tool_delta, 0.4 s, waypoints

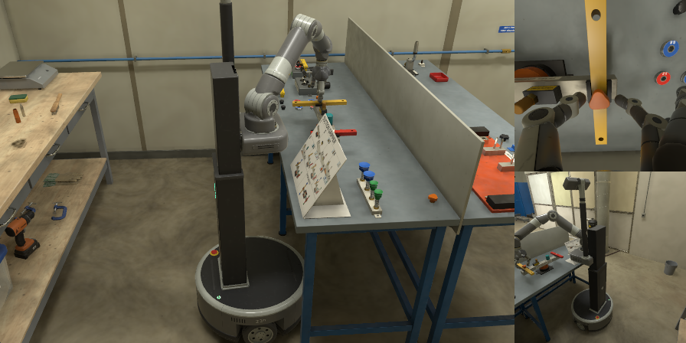R 331 918 2332, 0 100 0, 2 0 100, 51, tips 0 -38 175, 30 124 157, 0 36 178, -30 124 157. Base. Camera 1078, -1 51 86, 100 1 0

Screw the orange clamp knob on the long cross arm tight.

R502500500500500403501t500500500i500499501m500501499r500500500 B500500500
